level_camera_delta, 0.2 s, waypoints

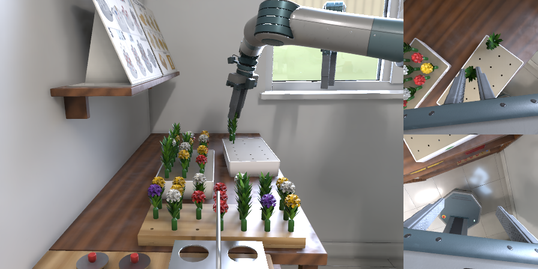R 477 99 1238, 0 100 0, 50 0 86, 128. L 124 216 1243, -20 96 19, 70 0 71, 25. Base. Camera 401, 0 23 97, 100 1 0

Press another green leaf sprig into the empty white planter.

R500500500500500500500 L500507498500500500496 B500500500
